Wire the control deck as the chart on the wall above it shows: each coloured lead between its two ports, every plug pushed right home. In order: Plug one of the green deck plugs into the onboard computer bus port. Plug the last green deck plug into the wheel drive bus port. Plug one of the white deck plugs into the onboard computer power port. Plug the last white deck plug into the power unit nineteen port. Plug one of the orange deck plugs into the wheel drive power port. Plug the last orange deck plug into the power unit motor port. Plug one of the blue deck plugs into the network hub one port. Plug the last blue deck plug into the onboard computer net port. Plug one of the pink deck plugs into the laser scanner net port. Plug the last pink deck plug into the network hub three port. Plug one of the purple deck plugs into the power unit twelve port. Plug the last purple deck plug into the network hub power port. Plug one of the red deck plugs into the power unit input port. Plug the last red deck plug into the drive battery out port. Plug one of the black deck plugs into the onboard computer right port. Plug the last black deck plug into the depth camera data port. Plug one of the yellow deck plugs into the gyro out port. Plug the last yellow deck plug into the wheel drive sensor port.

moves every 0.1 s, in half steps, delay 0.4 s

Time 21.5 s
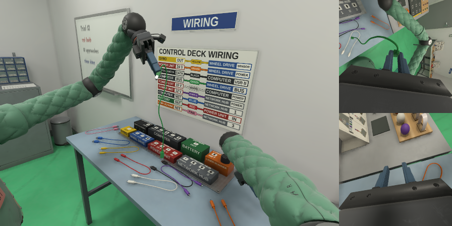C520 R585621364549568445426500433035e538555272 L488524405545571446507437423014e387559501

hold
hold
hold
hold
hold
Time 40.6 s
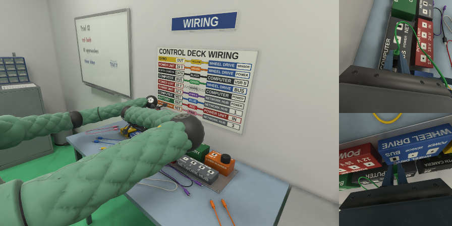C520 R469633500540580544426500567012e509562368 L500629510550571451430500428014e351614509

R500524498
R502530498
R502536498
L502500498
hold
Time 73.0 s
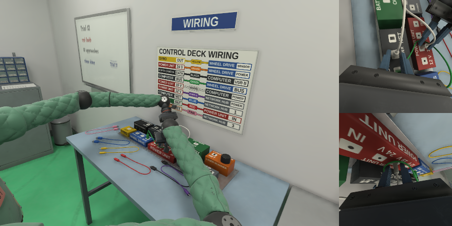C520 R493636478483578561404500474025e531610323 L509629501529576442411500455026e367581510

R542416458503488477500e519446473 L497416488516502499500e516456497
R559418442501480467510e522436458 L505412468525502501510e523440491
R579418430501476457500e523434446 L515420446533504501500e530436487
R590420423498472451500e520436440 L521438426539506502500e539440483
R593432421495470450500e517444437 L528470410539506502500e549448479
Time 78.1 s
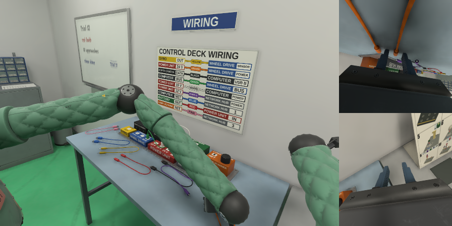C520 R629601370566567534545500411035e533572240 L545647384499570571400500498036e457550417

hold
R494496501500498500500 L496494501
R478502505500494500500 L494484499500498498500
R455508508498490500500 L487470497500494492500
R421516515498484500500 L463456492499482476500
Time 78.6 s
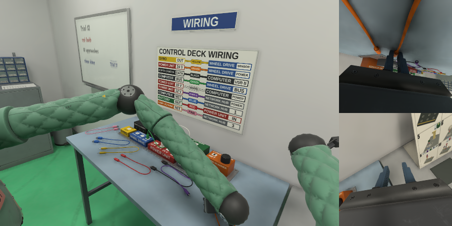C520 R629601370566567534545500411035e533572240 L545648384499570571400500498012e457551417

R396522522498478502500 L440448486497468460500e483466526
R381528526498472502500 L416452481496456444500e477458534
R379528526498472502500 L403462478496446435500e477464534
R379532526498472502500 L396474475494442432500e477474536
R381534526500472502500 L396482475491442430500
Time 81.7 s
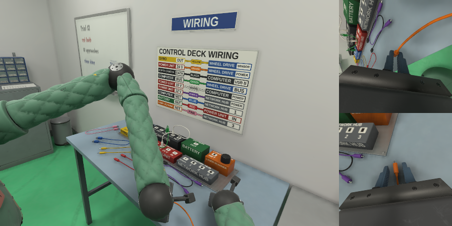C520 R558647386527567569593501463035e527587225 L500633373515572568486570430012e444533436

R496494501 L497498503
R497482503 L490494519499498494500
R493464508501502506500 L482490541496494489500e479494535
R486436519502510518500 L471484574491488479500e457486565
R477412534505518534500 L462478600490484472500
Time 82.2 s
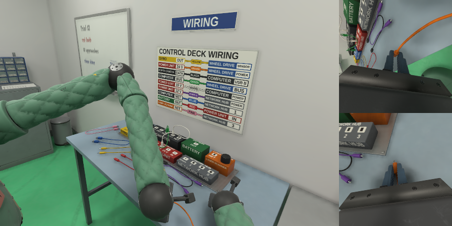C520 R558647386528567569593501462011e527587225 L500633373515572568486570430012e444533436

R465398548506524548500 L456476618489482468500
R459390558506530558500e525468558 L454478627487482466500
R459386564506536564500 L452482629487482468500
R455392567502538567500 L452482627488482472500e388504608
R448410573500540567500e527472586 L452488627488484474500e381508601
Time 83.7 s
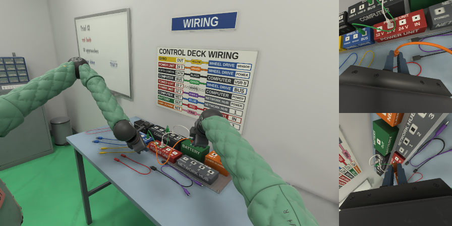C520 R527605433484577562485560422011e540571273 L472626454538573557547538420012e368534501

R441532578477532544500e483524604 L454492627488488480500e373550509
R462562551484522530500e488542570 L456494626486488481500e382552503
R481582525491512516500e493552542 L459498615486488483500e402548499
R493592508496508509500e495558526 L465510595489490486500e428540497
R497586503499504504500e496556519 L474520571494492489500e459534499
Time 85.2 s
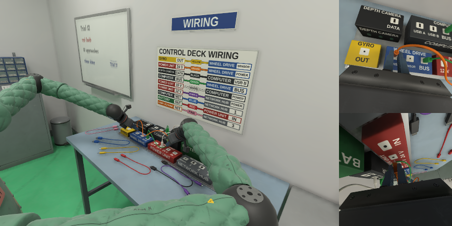C520 R501631469458575552422500437011e537582315 L450632518550571549570500428012e301559510

R503496495
hold
hold
hold
R500502498500500502500 L500500498
R498506498 L500504498498500502500e513514505
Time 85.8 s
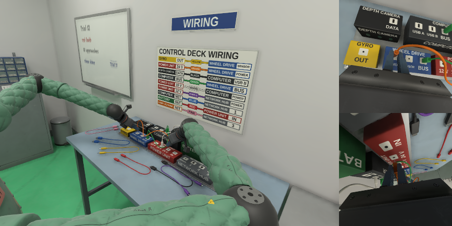C520 R502631469458575552422500437011e537582314 L451631518550571549569500428012e302558510

R498508498 L500508498e511522506
R498506498 L498508498e513524505
R500510498 L497510497
R500514498 L499514496
R499520496 L500518498
R499520496 L500520498
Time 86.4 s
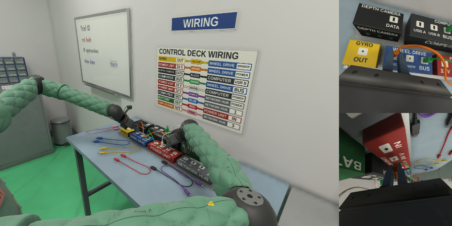C520 R502633469458574552422500437011e537583314 L451633518550572548569501428012e302561511

R500520498 L500518498
R500512498
R500502498 L500502498
R499496496 L500496498
R499494496 L500494498
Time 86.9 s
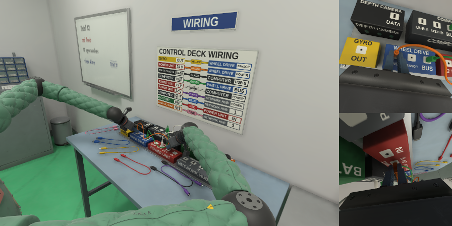C520 R502636469458573553422500437011e537585314 L450636518550571549569500428012e302564511

hold
hold
R499498496 L500498498
R499502496500500500514 L500502498502500500514
hold
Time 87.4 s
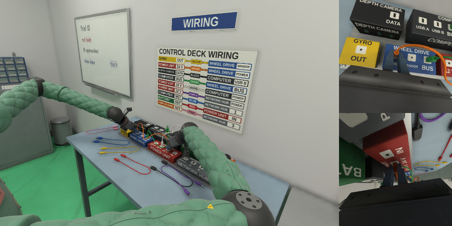C520 R502636469457574552422500437011e537586314 L450636518550572548569500428012e302564511

R499498496 L499498496
R503486493 L496482493
R506466489 L489466488e502490498
R509446478e502478491 L479444480e489484494
R514428468e502468483 L471426469e476482491
R510410459e507462474 L463408459e469482488
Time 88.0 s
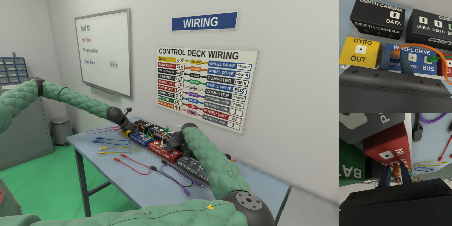C520 R502637469458574552422500437025e537586314 L450637518550572549569501428026e302564511

R500402453500500500510e506464470 L459400454500500500510e463482488
R496396452e504458471 L457396454
R491400451e503464469 L457400454
R490422461e502476479 L466424464
R493448475e500482490 L478446474
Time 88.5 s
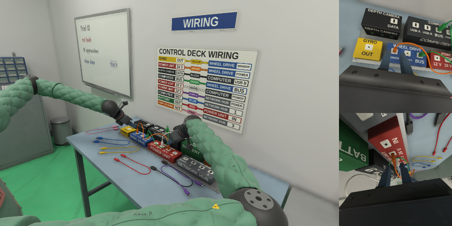C520 R504623463458574552422500437025e538578308 L445622512550572549569501428026e295561509

R497476488e499496504 L491476488
R501490494
L502496498
hold
hold
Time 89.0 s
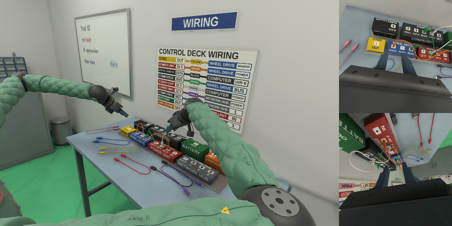C520 R502601453458574552422500437035e539568299 L435601502550572549569500428036e285557505

hold
L498496498
L498496498
hold
hold
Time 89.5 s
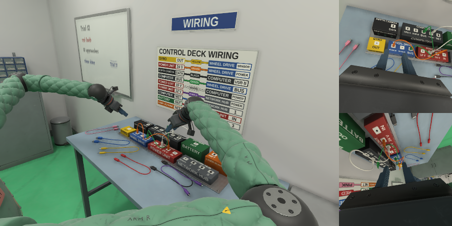C520 R503600453458574552422500437035e539567298 L435600502550572549569501428036e285557505

hold
R497496497 B499506500
L499496496 B497516500
B496528500
B494538500
B493546500
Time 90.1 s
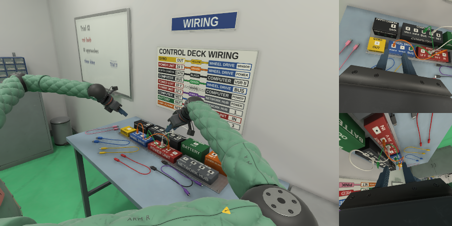C520 R502600453458574552422500437035e539567298 L435600502550572549569501428036e284557505

B492552500
B492553500
B492552500
B492548500
R505498493 B493543500
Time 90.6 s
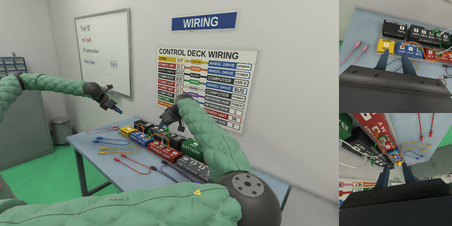C520 R491600463458574552422500437035e527567309 L423600513550572549569501428036e272558516

B495534500
B497524500
B498512500
hold
hold
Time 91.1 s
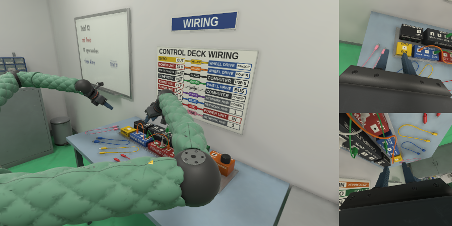C520 R472600481458574552422500437035e509567326 L404600531550572548569500428036e255557534

hold
hold
hold
hold
hold
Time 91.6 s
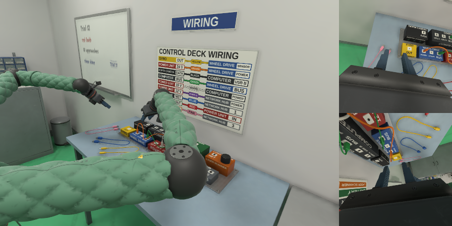C520 R468600485458574552422500437035e504568330 L400600534550572549569501428036e251557538

hold
hold
hold
R484502499491508508500 L498500502506504511500
R468508503484520520500 L498504509514510526500
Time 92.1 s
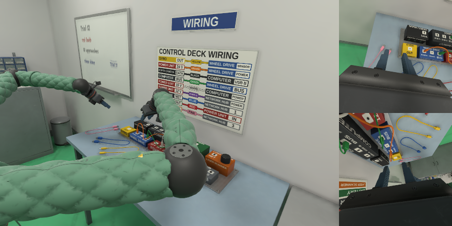C520 R467600486458574552422500437035e504567331 L400600535550572549569501428036e250557538

R442518506468534533500e494492538 L498508519520518547500
R424526508456546544500e492486547 L495510526524526564500
R406528512445554551500e487480564 L497512531525532578500
R401532513440558552500e485478565 L495512534522534583500
R401530513437558550500e481478574 L497512533514536585500
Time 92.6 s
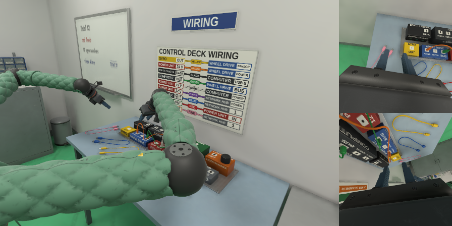C520 R464601486456574551418491443035e504567332 L400601536546573550566510426036e252556539

R399530514435560549500e479480574 L497512533509538588500
R401528515432558545500e475478581 L497512533501538590500
R403528515431556541500e472478580 L497510531494536587500
R401530517428558538500e467478585 L499510533486534587500
R403530517426556534500e465488585 L500514531481530584500
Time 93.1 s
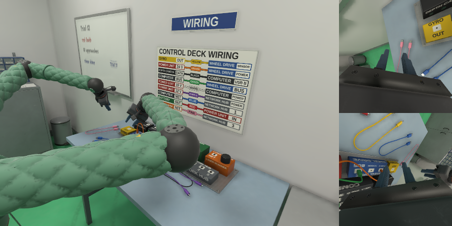C520 R442610490445574538420440501035e501560345 L399605545509581558520555419036e272542540

R402532519423556533500e471534586 L502526528479528574500
R406534518424552529500e478574580 L501540524478522560500
R412542517433546523500e479584574 L500558520483514543500
R419546515446538516500e477578566 L499570515489508527500
R429552511460528513500 L498576511494506518500
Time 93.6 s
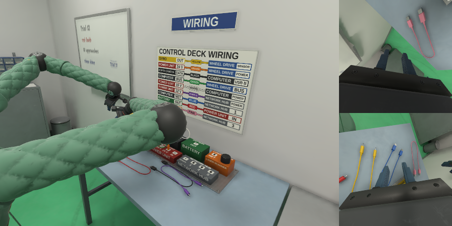C520 R416618495434571523464443574035e493551365 L399609554465575556453538420036e298529538

R441552509471520508500 L498570509495504513500
R456542505480512504500 L499558504494504511500e546534504
R472526502488508503500 L500536502
R485512499 L502514500498502502500
L500502498
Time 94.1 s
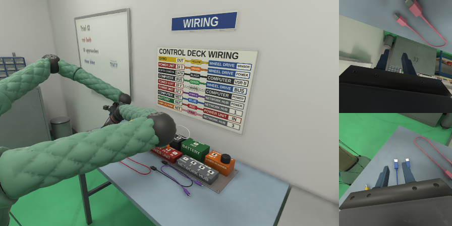C520 R395630500427567511505489599035e488566382 L399625560446566552435506424036e314533538

R502498498500500500500
hold
hold
hold
R500496498 L500496498
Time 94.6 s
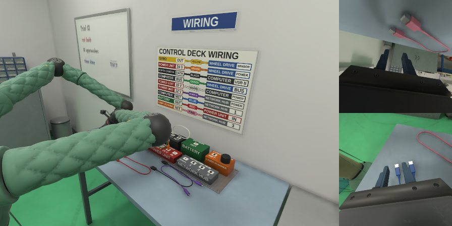C520 R388637501426566509512500599035e485569387 L399634561443564551433500425036e319537539

L500496498
hold
R500498498
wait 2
R500504498
R500512498 L500496498
R500524498500500502500
R500530498
R499532496
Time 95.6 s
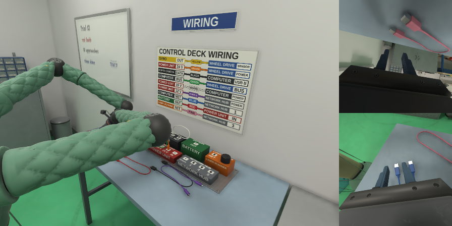C520 R388638502426566509512500599035e485569387 L399634561443564551433500425036e319538539

R497526497
R498518498e495520507
R500510498500500500465 Le515512501
hold
hold
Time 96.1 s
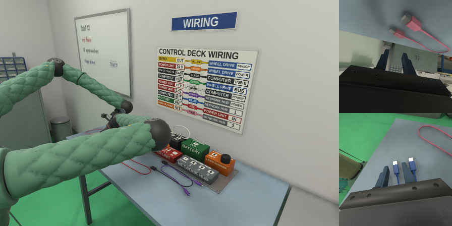C520 R388644502425565509512500599035e485574388 L399634561443564551433500425036e319538539

hold
R499498496502500500500
R501488494504498499500
R501474485508494498500 L499496494
R505462464523484495500 L497496476
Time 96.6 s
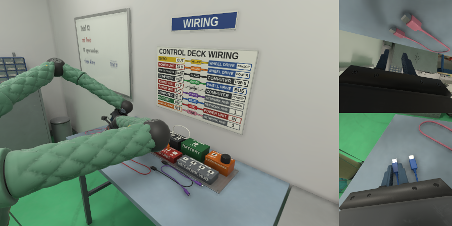C520 R388647502425565509512500599014e485575388 L399634561443564551433500425036e319538539

R509458439543472489500 L496496452
R514466413562460483500 L493494418500498500500e523500495
R517476396573448478500 L490496388e529498494
R519486388577442475500 L488496370500496500500e535500492
R521492387574442472500 L487498364e540504494
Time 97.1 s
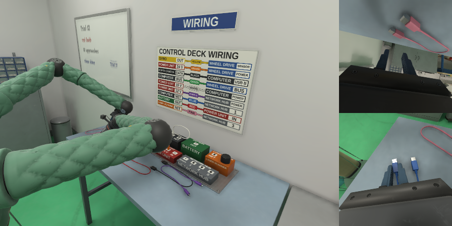C520 R388644500425566510509496599014e487574385 L399635561443564551433500425036e319538539

R520498391571442470500 L486498370e541506493
R518500402565446472500 L488498388498496500500e545504490
R513502426550458477500 L491500418
R507500449533472483500 L495498448
R503498475514486491500 L497498476
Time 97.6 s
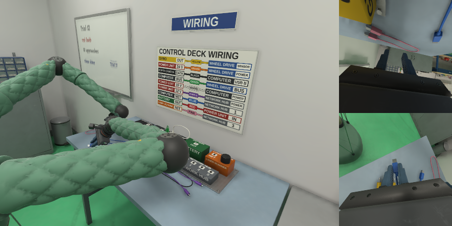C520 R393638473433571522460440569014e499575358 L396634532442564551434501424036e323535538

hold
hold
hold
L491502496502488502500
L480508494502474502500
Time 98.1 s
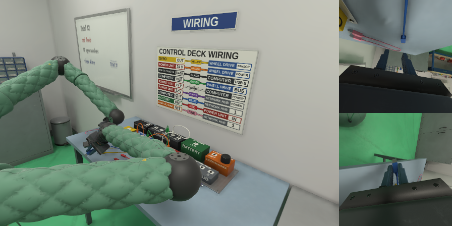C520 R396639456438573529432431525014e503579341 L394634514442565549436500423036e329535536

R500498498 L474524493502464502500
L474536495500466502500
L481546496500476502500
L491542498500488502500e523530503
L497532497
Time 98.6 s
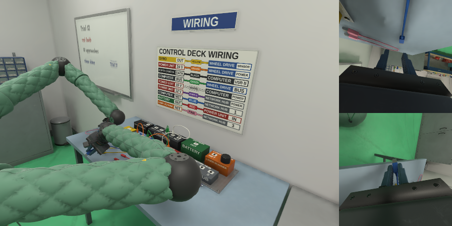C520 R396639456438573529432431525014e503579340 L393636513437564544443500418036e329537537

L501516496502500500464
L499506496
hold
L500498498
hold
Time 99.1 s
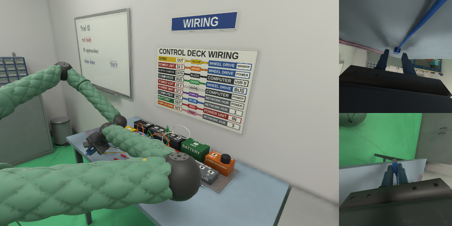C520 R396639456438573529432431525014e503579340 L389646513429562532459500409036e330543538

hold
R502496498502500500500 L502496498
R516490497505496497500 L503484497498500498500
R535482492509492494500e506506470 L509464496495500495500
R567468488516484490500 L529436494489500488500
R591456485524478487500e511510426 L553416491484500481500
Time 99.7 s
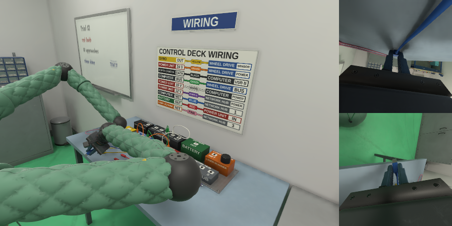C520 R396639456438573529432431525014e503579340 L389647513429562533458500409014e330544538

R607450483527476484500e509510420 L575406488476502473500
R616450485529474483500e506510421 L591400487470504467500e487478495
R622456486529474483500e502514426 L601398486467504462500e493482495
R619466485525476484500 L603408486469504462500e503492497
R621478484521480483500 L612426486471504461500e520506498
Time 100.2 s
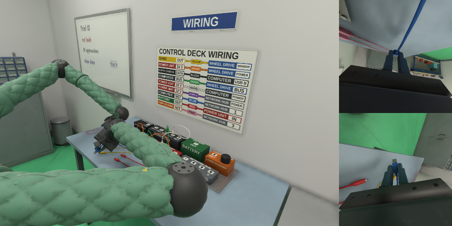C520 R411632454440573531424435507014e505579329 L397634512436572527458496410014e326540538

R625488483521480483500 L621446484471506461500e538516498
R627496483519482486500 L631472482474506463500e556528496
R628496485519482486500 L639488480474506463500e568534494
R628496485517482486500 L643498479476506462500
R626494485517482486500 L641498482477504462500
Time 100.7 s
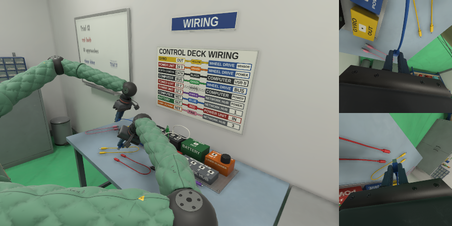C520 R443623450444574536417449476014e505580310 L425611508465593505451486414014e323535537

R621494484517482486500e497518486 L641498482479504461500e578554489
R623494484519482484500e498514492 L643498481479506460500e581558487
R628494485519482484500e500512500 L645498479479506460500e582558482
R626496487519482484500e500514510 L645500479479504460500e584568480
R624496488517482484500e504514518 L645500481481504459500e587572475
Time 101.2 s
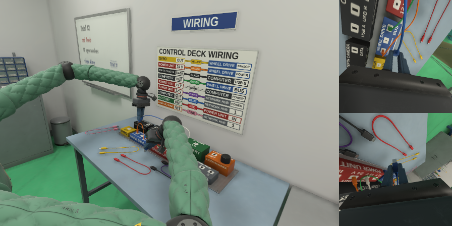C520 R477623446446575539418464455014e504585299 L461609504495599484442485420014e337542536

R622496486517482484500e503514524 L639504482481504459500e586574471
R618498487515482484500e502516530 L627516483484502463500e581578468
R608506489515484484500e504514538 L610530487487502466500e573580468
R586520492512488487500 L578552489490500473500
R560534495508492490500 L548566494494500483500
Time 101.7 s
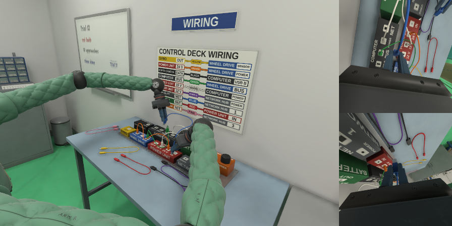C520 R510622442449575543424484437014e504587296 L499608498527590466433492426014e356555531

R526534498505496493500 L520556496
R506526501 L505538497499500496500
L498518498
R498500500
hold
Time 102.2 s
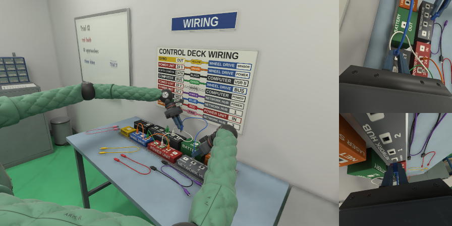C520 R534628439452575545431499428014e504590299 L521619496545578457431500427014e368571526

hold
hold
hold
R494496501 L496496501
R495496503 L494496501
